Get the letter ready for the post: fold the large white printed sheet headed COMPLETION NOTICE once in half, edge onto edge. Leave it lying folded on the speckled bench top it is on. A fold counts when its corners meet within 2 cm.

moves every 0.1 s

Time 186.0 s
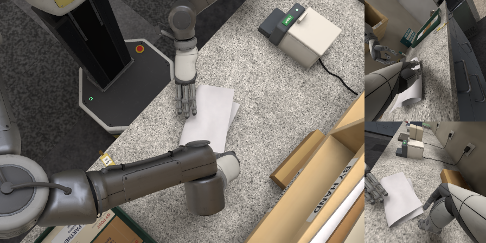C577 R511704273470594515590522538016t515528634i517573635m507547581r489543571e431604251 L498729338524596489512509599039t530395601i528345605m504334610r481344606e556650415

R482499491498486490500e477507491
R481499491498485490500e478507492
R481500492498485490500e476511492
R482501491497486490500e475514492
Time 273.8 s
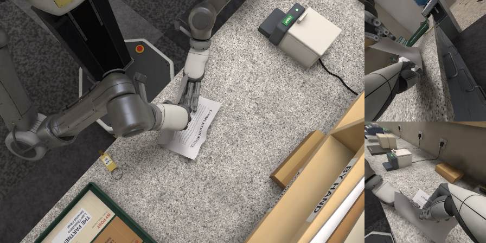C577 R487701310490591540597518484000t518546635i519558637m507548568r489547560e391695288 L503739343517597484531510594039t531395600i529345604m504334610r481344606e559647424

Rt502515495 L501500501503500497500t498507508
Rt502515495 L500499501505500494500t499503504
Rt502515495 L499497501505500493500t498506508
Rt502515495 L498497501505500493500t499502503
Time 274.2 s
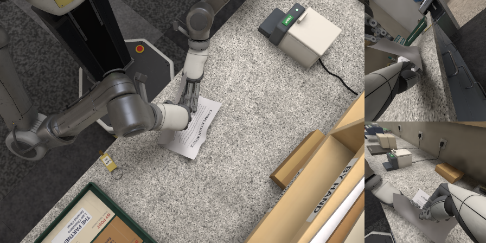C577 R487701310490591540597518484000t518546635i519558637m507548568r489547560e391695288 L504738343522597488532505595039t531395600i529345604m504334610r481344606e559644420

Rt502515495 L499499502t499502503
Rt502515495 L498501502502499498500t500501501
Rt502515495 L497501503501497499500
Rt502515495 L494501505501495499500t500501501e497505494
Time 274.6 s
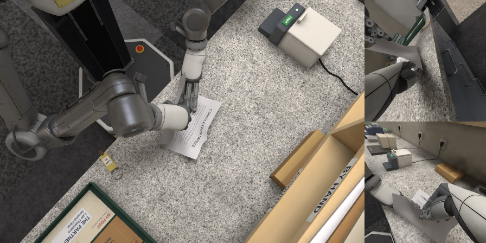C577 R487701310490591540597518484000t518546635i519558637m507548568r489547560e391695288 L503738344525596490531502595039t531395599i529345604m504334610r481344606e559644417

Rt502515495 L493500505501493499500t500500501i500500501e497506494
Rt502515495 L492500504501493499500
Rt502515495 L492500503501493499500t500499499
Rt502515495 L492501504501493499500t500500499i501501501
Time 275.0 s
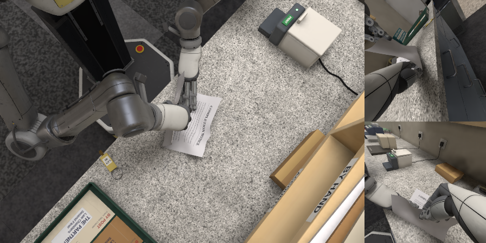C577 R487701310490591540597518483000t518546635i519558637m507548568r489547560e391695288 L500737345526596494520501598038t531393599i528344604m504334610r481344606e558648416

Rt502515495 L493501504500493500500
Rt502515495 L493500503500493500500t500501501
Rt502515495 L492500502501493499500t499502503i501502502
Rt502515495 L493500502501494499500i501502502
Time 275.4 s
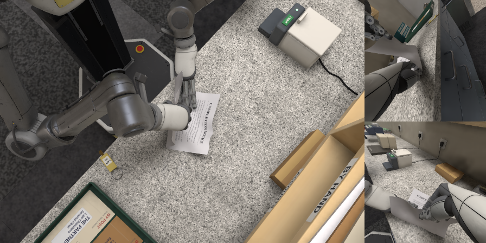C577 R487701310490591540597518483000t518546635i519558637m507548568r489547560e391695288 L498738346527596496510501600038t531394599i529344603m505334610r481344606e555653415

Rt502515495 L496500502t499502503i501502503
Rt502515495 Lt500501502
Rt502515495 Lt499502503
Rt502515495 L499501501501500500500
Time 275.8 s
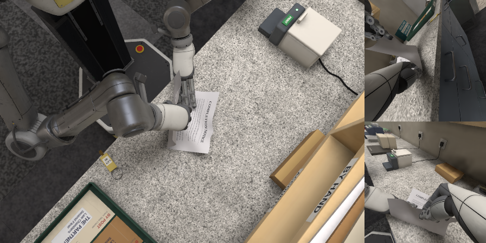C577 R487701310490591540597518484000t518546635i519558637m507548568r489547560e391695288 L497737347527596497507501600038t531394600i529345605m505334610r481344606e555654415

Rt502515495
Rt502515495 Lt499503503
Rt502515495
Rt502515495 Lt499503503
Rt502515495 Li501502501
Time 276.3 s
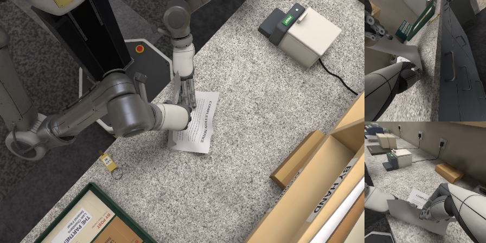C577 R487701310490591540597518484000t518546635i519558637m507548568r489547560e391695288 L497737347527596497506501600039t531395600i529345605m505334610r481344606e555654415

R502500500501500504500t502515495
R507501500502499511500t502515495 Lt499503504
R512502500503499517500t502515495e536485482
R513503499503499518500t502515495e537478476 Lt499503503
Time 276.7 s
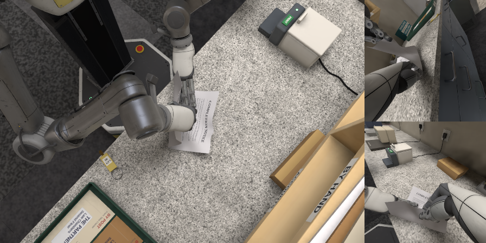C577 R489701310477588542594532485000t518546635i519558637m507548568r489547560e400692284 L496737347527596497506501600038t531395600i529346605m505334610r481344606e555654415

R513503498502499518500t502515495e533474474 Lt499503503
R512503498502499517500t501515495e533472475
R512504498503499517500t501515495e532472478 Lt499504505i501500501
R512506498503500517500t501515495e532472482
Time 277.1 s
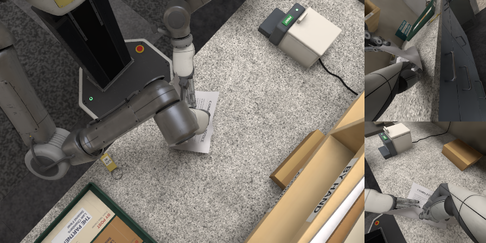C577 R494703310455577545582555488000t518546635i519558637m507548568r489547560e414681274 L497737347526596497506501600039t531395600i529346605m505334610r481344606e555655415

R512507498502500518500t502515495e533472486 Lt499503504
R513508498502500517500t502515495e534472490 Lt499503503
R513508498502501516500t502515495e533474493 L500502502501500499500t499503503
R513509497502501515500t502515495e532475496 Lt499502503
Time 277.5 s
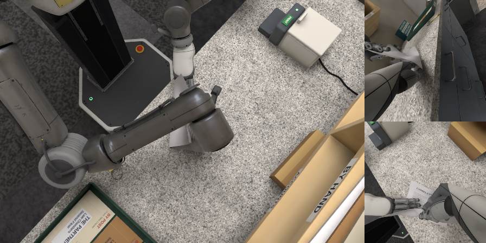C577 R499705309437561547565575491000t518546635i519558637m507548568r489547560e427669270 L497737347526596497506501600039t531395599i530345605m505334610r481344606e555654415

R512510497502500514500t502515495e532477499 Lt500501501i500501501
R512511498502500513500t502515495e532477502 Lt500501501
R512512498502500512500t502515495e532479506 Li499501501
R512512498501500511500t502515495e533480510 Lt500501502
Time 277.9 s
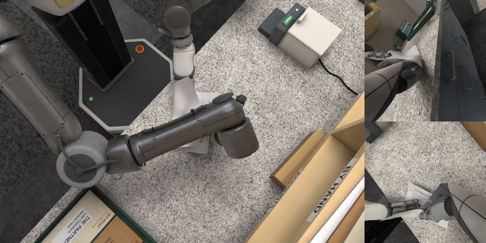C577 R504709308425545549548587494000t518546635i520558637m507548568r489547560e441660271 L497737347526596497506501600037t531393596i529345604m505334610r481344606e555655415

R508509498500500508500t502515495e525486510 L499501501t500501502
Rt502515495e513493505 Lt500501502i500502502
R499501499500500500500t502515495 Lt500501501
Rt502515495 Lt500501502
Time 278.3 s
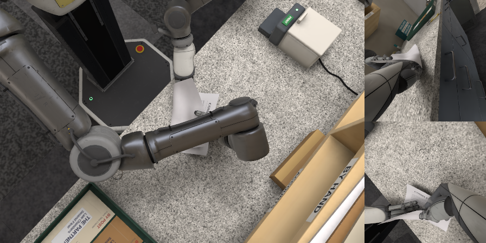C577 R506712308422538550541591494000t518546635i520558637m507548568r489547560e447656273 L497738347526596497506501600035t532391595i528345604m505334610r481344606e555655415

R499499500t502515495
Rt502515495
Rt502515495 Lt499502503
Rt502515495 Lt499503503
Rt502515495 Lt499503504i501502503
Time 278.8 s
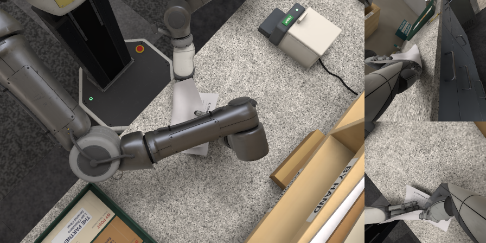C577 R506712308422539550542591494000t518546635i520558637m507548568r489547560e447656273 L497737347526596497506501600035t532391595i528345604m505334610r481344606e554655415

R496501500500500503500t502515495
R492502501501500505500t502515495e505495501
R492503501501500506500t502515495e506493501 Li502503502
R492504500501500506500t502515495e507494502 Lt499502503
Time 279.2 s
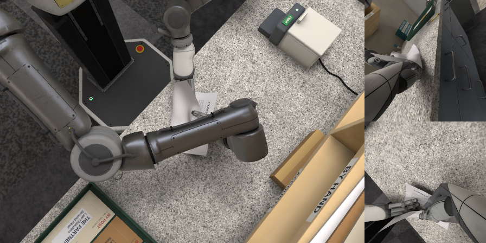C577 R504713308420533550535593495000t518546635i520558637m507548568r489547560e448655273 L497737347527596497506501600036t531392596i529345604m504334610r481344606e554655415

R493506501501500505500t502515495e507496503
R494506502500500504500t502515495e505495502
R495507501500500503500t502515495e506497503 Lt499503503
R495508501500500503500t502515495e506498504
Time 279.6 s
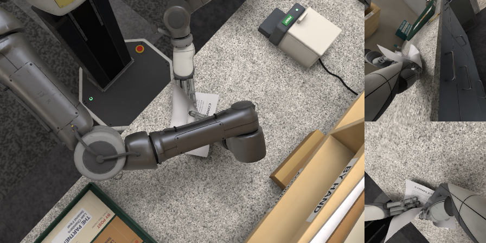C577 R501716309418528550530595496000t518546635i520558637m507548568r489547560e449653273 L497738347527596497506501600036t531392596i529345604m504334610r481344606e554655415

Rt502515495e505499504 Lt499503504
Rt502515495 Lt499502503i501502503
Rt502515495 Lt500501502
R498500500t502515495 Lt499502503
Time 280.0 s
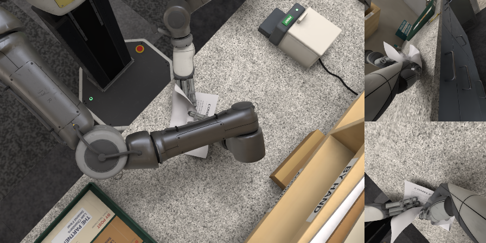C577 R501717309418527550529596496000t518546635i520558637m507548568r489547560e450653274 L497737347527596497506501600036t531392596i529345604m504334610r481344606e554655415

Rt502515495 Lt499502502
Rt502515495
Rt502515495
Rt502515495 Lt500500501
Rt502515495 Lt500499500
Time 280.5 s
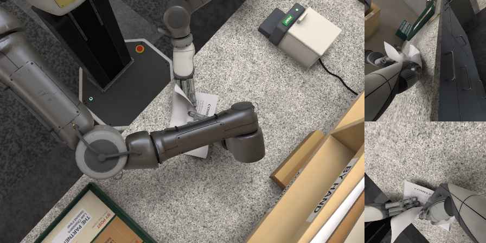C577 R501717309418527550529596496000t518546635i520558637m507548568r489547560e450653274 L497737347527596497506501600036t531392596i529345604m504334610r481344606e554655415

Rt502515495
Rt502515495 Lt500502502
R499499500500500499500t502515495
R501493499499500494500t502515495 Lt499502503i500502503
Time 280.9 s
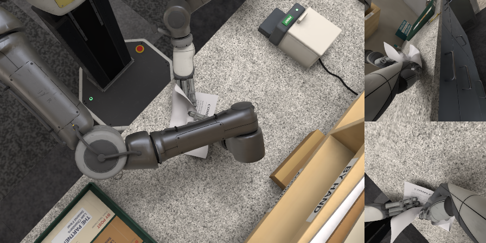C577 R501717309418528550530595496000t518546635i520558637m507548568r489547560e450653274 L497738347527596497506501600036t531392596i529345604m504334610r481344606e554655415

R502487499498500487500t502515495 Lt500502502
R502484499497500483500t502515495
R500484500497500482500t502515495
R499485500498500482500t502515495 Lt500499500i500502502
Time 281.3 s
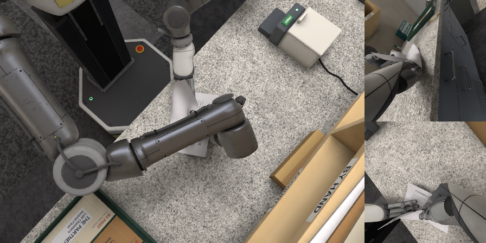C577 R503711308427549548552585492000t518545636i520557636m507548568r489547560e441651266 L497737347527596497506502600037t531393597i529345605m504334610r481344606e554655415

R497486500498500482500t502515495 Lt500498499
R494486501498501482500t502516495 Lt500500501
R491487502498501482500t502516495 Lt500501501
R489488502498500483500t502516494 Lt499502503
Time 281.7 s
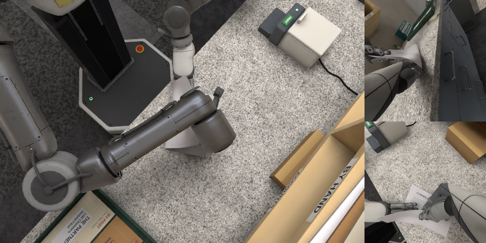C577 R501707308443568547573568489000t517544636i520556636m507548568r489547560e428651258 L497738347527596497506501600037t531393598i529345604m504334610r481344606e554655415

R488488502497500483500t502516494 Lt499502503i501503502
R487489503497500483500t502517494e465502489
R486490503498500482500t502517494e463503491
R485492503498500482500t502517494 Lt500502502i501502503
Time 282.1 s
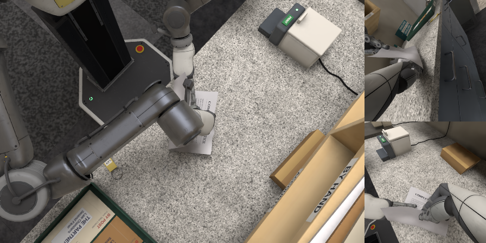C577 R497703309463582543588546487000t517544636i520556636m507548568r489547560e413652254 L497737347527596497506501600038t531394599i529346604m504334610r481344606e554655415

R484493503498500482500t502517494
R483493503498500483500t502517494 Lt499502503
R483493503498500483500t502517494
R482495504498500483500t502518494
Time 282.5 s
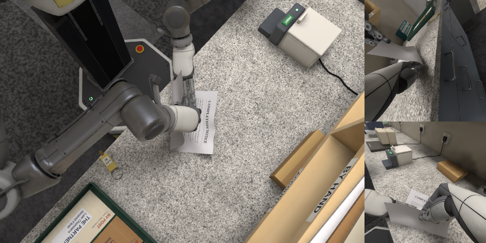C577 R491700310485591540597522486000t517543636i520555636m507548568r489547560e396656253 L497737347527596497506502600038t531394600i528345605m504334610r481344606e554655415

R481496504498500482500t502518494 Lt499503503
R480498504498500482500t502518494 Lt499503504
R480499504497500482500t502518494 Li502502502
R481501505497500482500t502518494 Lt499505505
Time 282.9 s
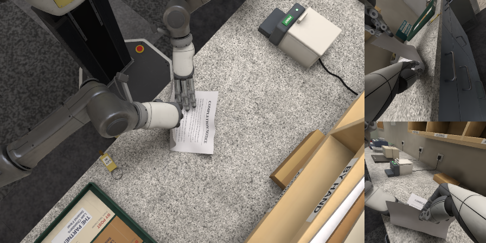C577 R485700311507593537599499485000t517543636i520555636m507548568r489547560e376663258 L497737347527596497506502600039t530395601i529345605m504334610r481344606e555655416

R481503504498500482500t502518494 Lt499503503
R480505504498500482500t502518494
R480506504497500483500t502518494 Lt500501502
R486504503498500489500t502518494 Lt499503503
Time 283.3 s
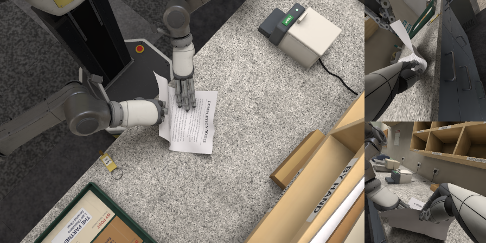C577 R476701312532589533595471486000t517543636i520555636m507548568r489547560e355670270 L497737347527596497506502600039t530395601i530346605m504334610r481344606e555655416

Rt502518494 Lt500502502
R500502501t502518494 Li500501501
R501501501t502518494 Lt499503504
Rt502518494
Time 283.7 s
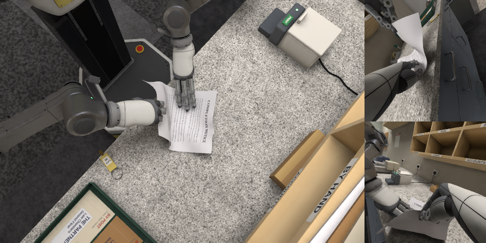C577 R476701312533588533594470486000t517543636i520555636m507548568r489547560e352671272 L497737347527596497506502600039t530395601i529346605m504334610r481344606e555655416

Rt502518494 Lt499503504
Rt502518494 Lt499502503i500500501
Rt502518494
Rt502518494
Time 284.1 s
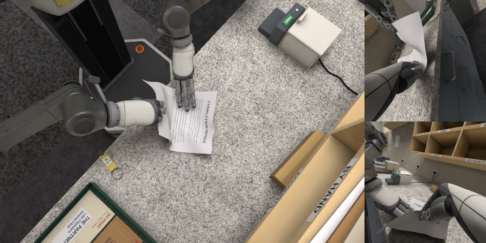C577 R476701312533588533594470486000t517543636i520555636m507548568r489547560e352671272 L497737347527596497506502600039t531395600i529345605m504334610r481344606e555655415

Rt502518494 Lt499504504i500501500
Rt502518494 Lt499503504i500500499
Rt502518494 Li500501500
Rt502518494
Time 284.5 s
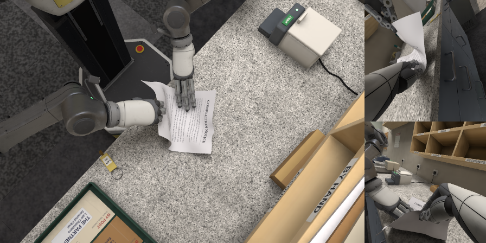C577 R476701312533588533594470486000t517543636i520555636m507548568r489547560e352671272 L497737347527596497506501600038t531395600i529346604m504334610r481344606e555655415

Rt502518494 Lt499504504i499500500
Rt502518494
Rt502518494
Rt502518494 Lt499504505
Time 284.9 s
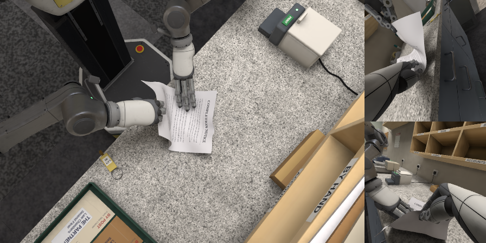C577 R476701312533588533594470486000t517543636i520555636m507548568r489547560e352671272 L497737347527596497506501600039t531395600i528345604m504334610r481344606e555654415

Rt502518494
Rt502518494
Rt502518494
Rt502518494
Rt502518494
Rt502518494
Rt502518494
R499500500500500499500t502518494
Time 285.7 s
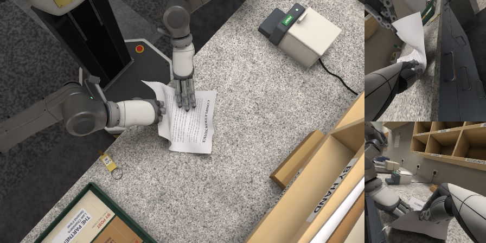C577 R476701312533588533594470486000t517543636i520555636m507548568r489547560e352671272 L496737347527596497506501600039t531395601i528345604m504334610r481344606e555654415

R495504499499500494500t502518494 L503502498
R489509497498500489500t502518494 L506502494e502494492
R485512495498500486500t502518494 L508502492t499505505e502492491
R486513494498500485500t502518494 L509501491
